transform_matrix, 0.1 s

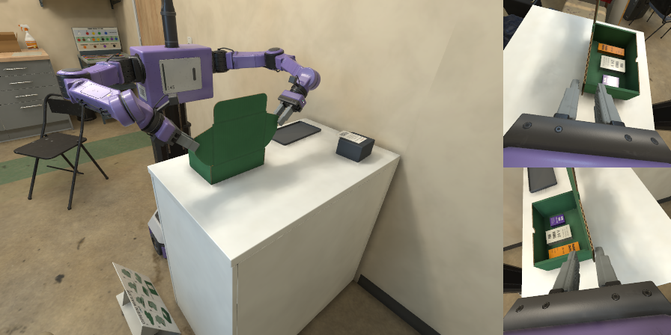R 634 -215 1078, 8 75 -66, 99 -11 0, 28. L 630 149 1078, 5 -76 -64, -100 -6 0, 28. Base. Camera 1309 -523 1442, -66 54 -52, 61 79 4
right matrix: 0.071 0.994 0.078 0.634 0.652 -0.105 0.751 -0.215 0.755 -0.003 -0.656 1.078; gripper: 0.028
left matrix: 0.039 -0.998 0.045 0.630 -0.643 -0.060 -0.764 0.149 0.765 0.001 -0.644 1.078; gripper: 0.028
base: 0.000 0.000 0.000

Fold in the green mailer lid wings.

right matrix: 0.079 0.993 0.087 0.636 0.650 -0.117 0.751 -0.186 0.756 -0.003 -0.654 1.054
left matrix: 0.042 -0.998 0.048 0.630 -0.641 -0.064 -0.765 0.122 0.766 0.001 -0.643 1.055; gripper: 0.027
